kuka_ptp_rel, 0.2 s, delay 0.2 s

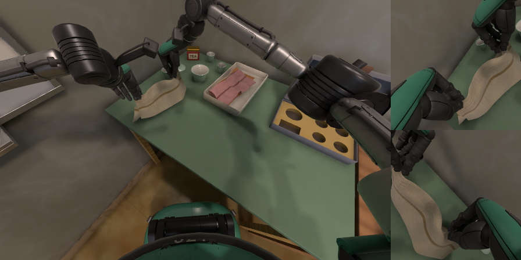R joints 92 16 -69 68 81 -68 -17, 630 44 116, 1 -4 -100, 43 90 -3, 0, tips 15 41 125, 21 53 126, 4 50 125, -13 47 121, -28 49 109. L joints 98 57 -83 129 49 -89 93, 511 153 124, 8 -9 -99, -94 -34 -5, 0, tips 16 -44 124, 22 -53 127, 5 -41 122, -13 -47 121, -28 -49 109. Torso joints 158. Base. Head -4 44. Camera 181 -6 422, 53 -5 -85, -7 -100 2

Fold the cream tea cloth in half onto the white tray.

R: PTP_REL {A1 1.04, A2 0.89, A3 0.50, A4 1.16, A5 -0.26, A6 -1.17, A7 0.82}
L: PTP_REL {A1 0.80, A2 -1.79, A3 1.08, A4 -0.50, A5 0.98, A6 -2.19, A7 1.42}
